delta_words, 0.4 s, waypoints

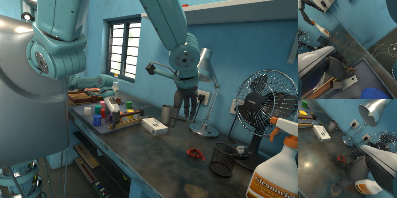R 127 171 452, 0 100 0, 60 0 80, 96, tips 15 -12 123, 21 106 124, 4 106 125. L -143 341 700, 0 100 0, -75 0 66, 8, tips 15 -31 124, 15 -63 126, 6 -44 74. Base. Camera 376, 3 25 97, 99 -13 0

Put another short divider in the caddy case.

R right 0 L down 3 tipaway 0 close 1t500499500i500502500m500500500 B500500500
